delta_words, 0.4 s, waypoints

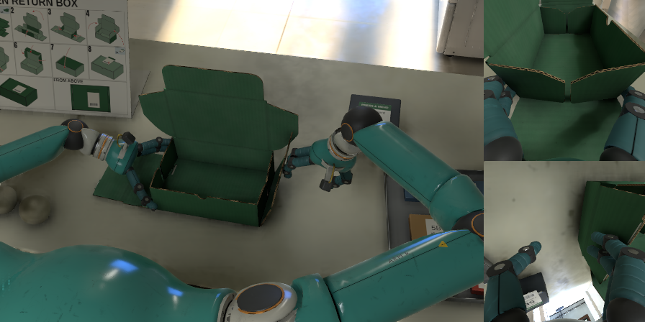R 90 951 791, -32 90 29, -91 -38 17, 74, tips 0 -45 145, 12 48 147, -12 44 147. L -231 1036 883, 88 42 -21, -26 7 -96, 126, tips 0 91 134, 12 -84 139, -12 -80 141. Base. Camera 1061, -4 75 66, 100 6 0

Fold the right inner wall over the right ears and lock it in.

R left 31 up 6 away 9 tipnear 1 tipright 1 open 10t500495500i500504500m500505500 L down 3 near 1 tipnear 1t500481509i500504502m500529508 B500500500
